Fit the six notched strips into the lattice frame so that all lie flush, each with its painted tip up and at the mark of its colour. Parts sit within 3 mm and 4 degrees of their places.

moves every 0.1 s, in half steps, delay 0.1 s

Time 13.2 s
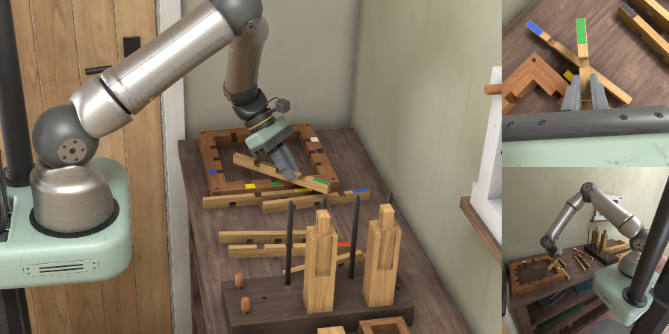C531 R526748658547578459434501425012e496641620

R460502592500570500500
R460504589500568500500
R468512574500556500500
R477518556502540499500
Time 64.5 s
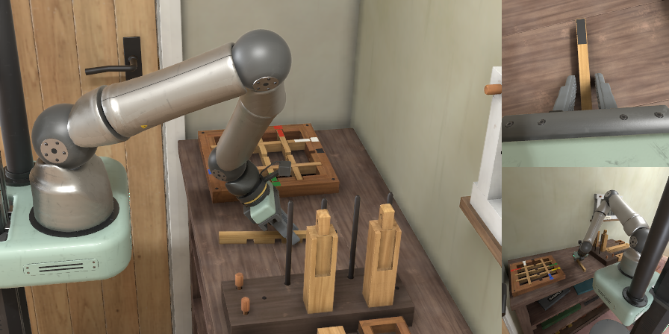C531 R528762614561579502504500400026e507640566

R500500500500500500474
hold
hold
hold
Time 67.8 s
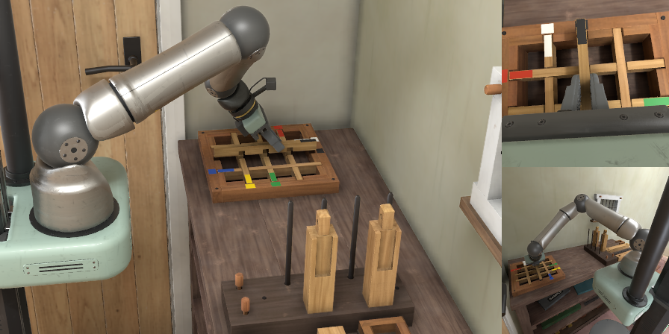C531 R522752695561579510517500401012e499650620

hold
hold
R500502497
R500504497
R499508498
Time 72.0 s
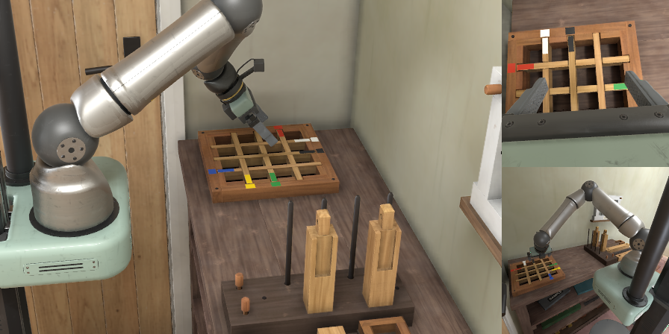C531 R515736686561579511517500401110e496633611

hold
hold
hold
hold
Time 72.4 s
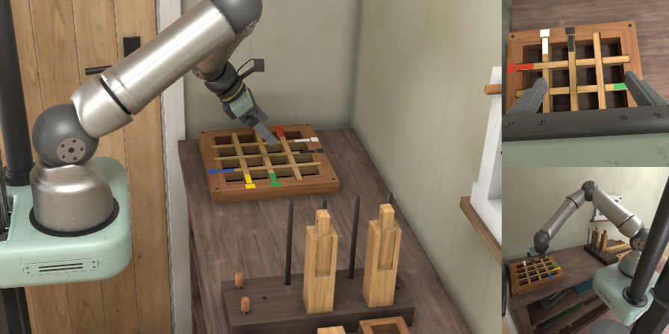C531 R515736686561579511517500401110e496633612

done
